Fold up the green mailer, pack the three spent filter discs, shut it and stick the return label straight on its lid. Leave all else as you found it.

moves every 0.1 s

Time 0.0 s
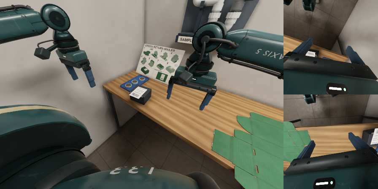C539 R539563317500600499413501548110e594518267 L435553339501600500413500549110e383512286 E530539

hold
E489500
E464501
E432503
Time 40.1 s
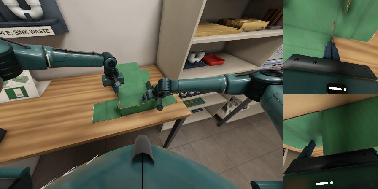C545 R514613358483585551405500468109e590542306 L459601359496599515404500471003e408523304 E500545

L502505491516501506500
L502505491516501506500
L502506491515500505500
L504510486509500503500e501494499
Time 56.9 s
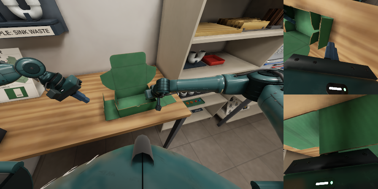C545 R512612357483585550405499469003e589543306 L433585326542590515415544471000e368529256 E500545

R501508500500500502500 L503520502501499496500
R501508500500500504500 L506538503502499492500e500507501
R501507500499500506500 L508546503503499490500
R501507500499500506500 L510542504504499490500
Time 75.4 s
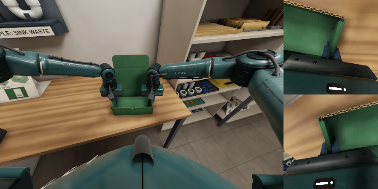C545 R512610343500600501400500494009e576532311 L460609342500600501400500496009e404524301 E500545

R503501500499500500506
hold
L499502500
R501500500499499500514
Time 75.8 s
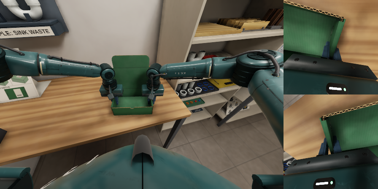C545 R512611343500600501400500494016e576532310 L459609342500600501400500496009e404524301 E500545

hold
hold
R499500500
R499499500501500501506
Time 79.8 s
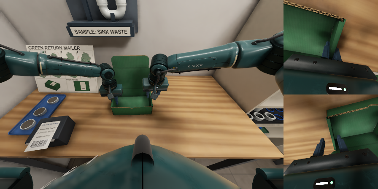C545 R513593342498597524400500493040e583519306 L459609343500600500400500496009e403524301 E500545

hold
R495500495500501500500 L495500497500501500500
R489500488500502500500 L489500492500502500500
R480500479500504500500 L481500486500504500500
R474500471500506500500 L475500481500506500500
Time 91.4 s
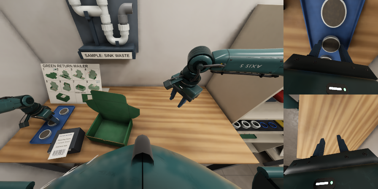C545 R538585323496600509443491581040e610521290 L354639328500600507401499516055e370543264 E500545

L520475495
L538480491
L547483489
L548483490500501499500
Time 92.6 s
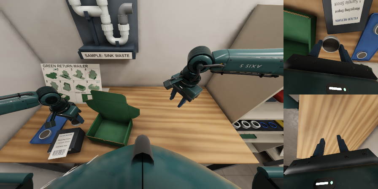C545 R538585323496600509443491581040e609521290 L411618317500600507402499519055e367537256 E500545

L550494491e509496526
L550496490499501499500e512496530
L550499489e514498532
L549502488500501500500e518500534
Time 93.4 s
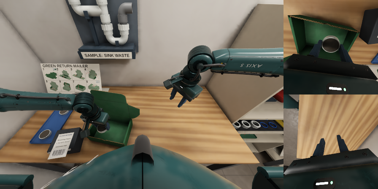C545 R538585323496600509443491581040e609521290 L447619309501600507402499521055e380537282 E500545

hold
L499500500
hold
hold
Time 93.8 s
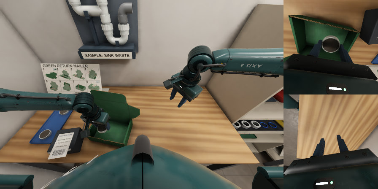C545 R538585323496600509443491581040e609521290 L447619309501600507402500521055e380537282 E500545

L500514501
L500529501500499500500
L500537501
L501535501e509514509
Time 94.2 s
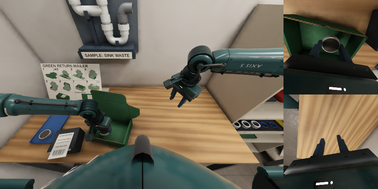C545 R538585323496600509443491581040e609521290 L447628309501600506402500520055e382542284 E500545

L501532501501499500500
L500528501
L500521500
L500513500500500500510
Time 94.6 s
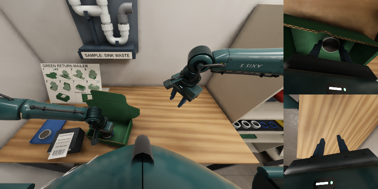C545 R538585323496600509443491581040e610521290 L448641310501600507402500519056e385547286 E500545

L500506500
hold
hold
L500496500
L500478500
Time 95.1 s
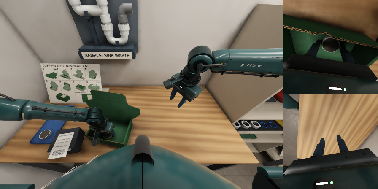C545 R538585323496600509443491581040e610521290 L448642310501600507402500519065e385548287 E500545

L500459500
L501449500e491473493
L497450499
L480463496501500500500
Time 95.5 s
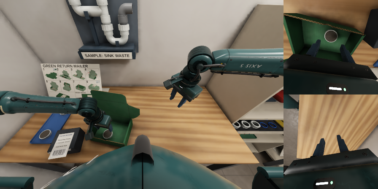C545 R538585323496600509443491581040e609521290 L447623310501600507402499519065e381539283 E500545

L461477492502500499500
L450485490502500499500
L448488492502500499503
L448491494502500500500
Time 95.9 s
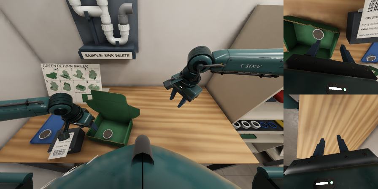C545 R538585323496600509443491581040e610521290 L429615306502599511402500519068e368537260 E500545

L448493496502499500500
L447496496502499500500
L446498497502500500500
L446501499502500500500
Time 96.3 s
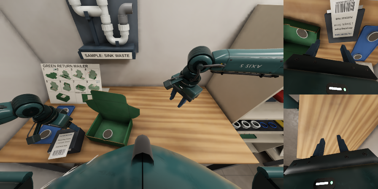C545 R538585323496600509443491581040e610521290 L409612304503599513402500518068e364539236 E500545

L447504500502500500500e502507466
L447507501502500500500e502507473
L448509502502500500503e502506481
L449514503502500500500
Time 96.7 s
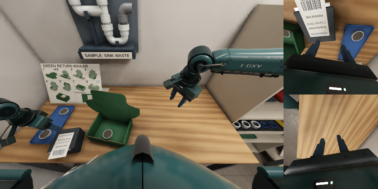C545 R538585323496600509443491581040e610521290 L383615304503599516402500518071e365541224 E500545

L450518504503500500500
L451523505503500500500
L454527506502500500500
L459533508502500500500
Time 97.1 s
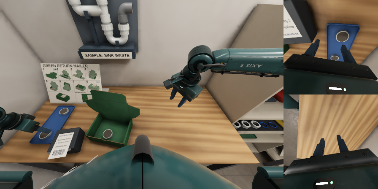C545 R538584323496600509443491581040e610521290 L363624306504598520402501518071e365540226 E500545

L466535508502500500500
L479523505502499501500
hold
L500500500
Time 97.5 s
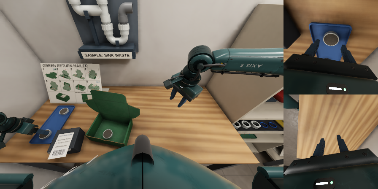C545 R538585323496600509443491581040e610521290 L353634308504597522402500517071e364540233 E500545

hold
L500501501
L500507501
L500514500
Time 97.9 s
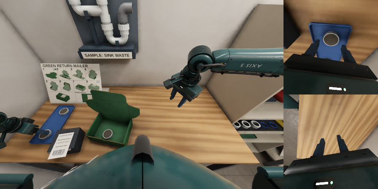C545 R538585323496600509443491581040e609521290 L353635309503597522402500517071e364540234 E500545

L500517500
L499516500
L499510500
hold
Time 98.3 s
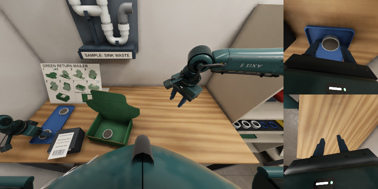C545 R538585323496600509443491581040e610521290 L353641309504597522402500517071e364540239 E500545

hold
L500499500500500500495
hold
L500500500500500500495
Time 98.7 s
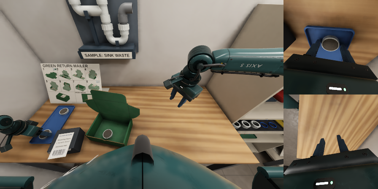C545 R538585323496600509443491581040e609521290 L353641309504597522402500517066e364540239 E500545

hold
L500500500500500500495
hold
L500500500500500500495
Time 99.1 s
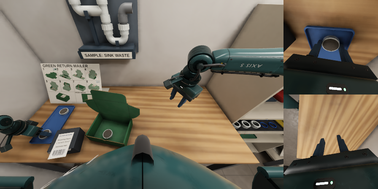C545 R538585323496600509443491581040e609521290 L353641309504597522402500517056e364540239 E500545

hold
L500498500
L501488500
L503475500500500500495
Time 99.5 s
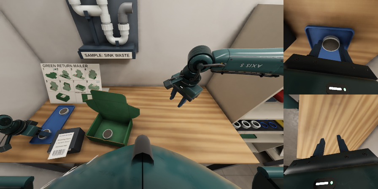C545 R538585323496600509443491581040e610521290 L353639309504598522402500517055e364540237 E500545

L515466498e499497475
L528463496500501500500e500497473
L538466496e501498476
L544471497e500497484
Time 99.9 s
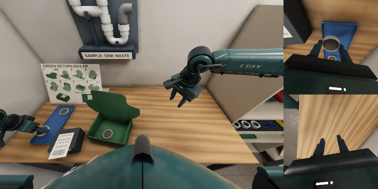C545 R538585323496600509443491581040e609521290 L363625307503597522402499518055e365539227 E500545

L548476499e501498492
L550481500e500500499
L551486502
L552489503
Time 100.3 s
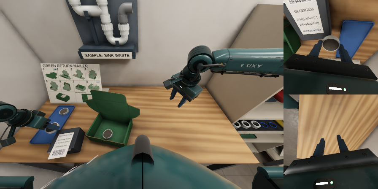C545 R538585323496600509443491581040e609521290 L381616307503597522402499518055e365538226 E500545

L553493502
L553495502
L553498503
L553500504
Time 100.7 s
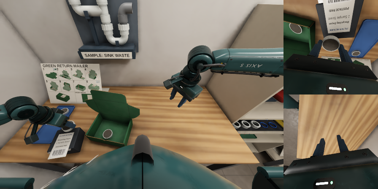C545 R538585323496600509443491581040e609521290 L407613309503597522402499518055e364538236 E500545

L553501504
L553503503e509501551
L553505504500500500500e514500556
L552507504
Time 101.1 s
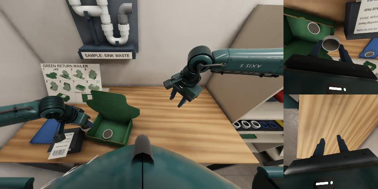C545 R538585323496600509443491581040e610521290 L429615311504597522402499518055e368539258 E500545

L552509503
L548510503
L530506502
L511502501
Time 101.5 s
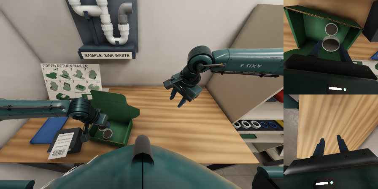C545 R538585323496600509443491581040e609521290 L448618312504597522402499518055e377542277 E500545

hold
L499500500500501500500
hold
hold
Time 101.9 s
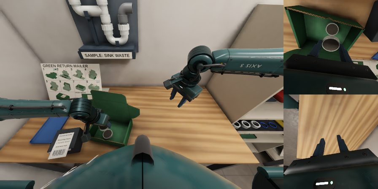C545 R538585323496600509443491581040e609521290 L448618312504597522402500519055e377543277 E500545

L500517498
L499534496500501500500
L499541494500502500500e505516504
L499538495e506514505
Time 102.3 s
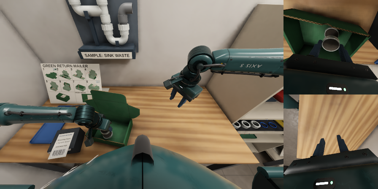C545 R538585323496600509443491581040e609521290 L448627311504597522402500520055e379547279 E500545

L500528497500501500500
L500517498500500500510
L500507500
hold
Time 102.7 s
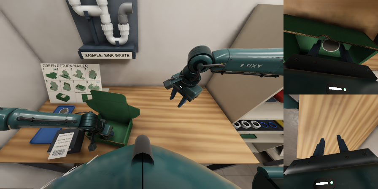C545 R538585323496600509443491581040e610521290 L448638309504597522402500521064e380551280 E500545

hold
L500497500
L500482500
L500465500
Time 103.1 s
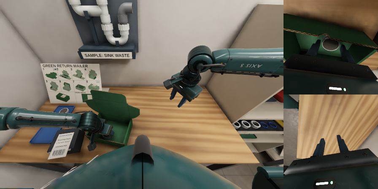C545 R538585323496600509443491581040e609521290 L448637309504597522402500521065e380550279 E500545

L500457500
L497459500
L479470503
L460483507e476484461
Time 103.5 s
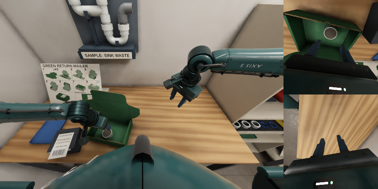C545 R538585323496600509443491581040e609521290 L444619310504597522402499521065e374542273 E500545

L450492512e478487457
L449496516500499499503
L449499519
L450500522
